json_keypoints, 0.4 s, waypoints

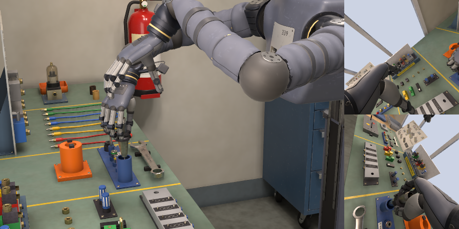R 537 -100 153, 0 0 -100, 62 79 0, 39, tips 15 22 124, 21 75 126, 4 77 126, -12 71 122, -28 73 110. L 542 117 334, 0 0 -100, -100 0 0, 96, tips 15 12 123, 21 -106 124, 4 -106 125, -13 -107 122, -28 -104 102. Base. Camera 776 1385 697, -23 -92 -31, -97 25 -2
{"right": {"points": [536.8, -100.2, 272.7, 518.7, -123.6, 152.7, 555.1, -77.2, 152.6], "thumb": [15.3, 22.0, 124.0], "index": [21.2, 75.2, 125.5], "middle": [4.2, 76.6, 125.7], "ring": [-12.1, 70.9, 121.6], "little": [-28.0, 72.7, 109.5]}, "left": {"points": [541.6, 117.1, 453.9, 483.6, 117.1, 333.9, 599.6, 117.1, 333.9], "thumb": [15.1, 12.0, 123.1], "index": [21.1, -105.7, 124.2], "middle": [4.0, -106.2, 125.3], "ring": [-12.5, -106.9, 121.5], "little": [-28.1, -104.4, 102.2]}, "base": [0.0, 0.0, 0.000]}

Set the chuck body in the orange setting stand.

{"right": {"points": [537.7, -100.4, 297.8, 524.3, -117.8, 177.8, 551.3, -83.5, 177.8], "thumb": [16.4, 40.9, 120.1], "index": [20.2, 63.1, 123.5], "middle": [4.7, 69.2, 124.0], "ring": [-12.2, 71.2, 121.7], "little": [-28.0, 72.5, 109.5]}, "left": {"points": [541.3, 117.0, 453.9, 483.3, 117.0, 333.9, 599.3, 117.0, 333.9]}, "base": [-0.1, 0.0, 0.000]}
